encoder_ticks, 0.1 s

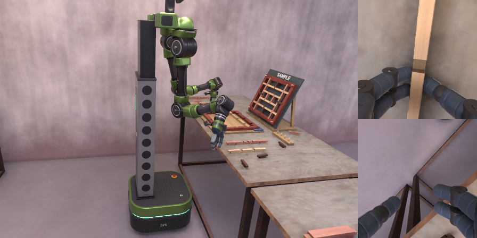R joints 59 -4 120 -39 -100 -119, 204 -561 74, 0 0 -100, 68 73 0, 39, tips 0 -29 145, 12 27 147, -12 27 147. L joints 6 8 96 -40 -96 -105, 513 338 13, 0 0 -100, 3 100 0, 9, tips 0 13 145, 12 -13 147, -12 -13 146. Torso joints 625. Base. Camera -296 -1723 677, 23 91 -34, 97 -22 5
2723,2004,3418,1606,906,692,39,0,-29,145,12,27,147,-12,27,147,2118,2141,3141,1595,957,851,9,0,13,145,12,-13,147,-12,-13,146,625,0,0,2048

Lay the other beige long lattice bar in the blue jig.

2723,2004,3418,1607,906,692,39,0,-29,145,12,27,147,-12,27,147,2101,2139,3197,1592,923,807,0,0,-1,139,12,1,142,-12,-3,142,625,0,0,2048
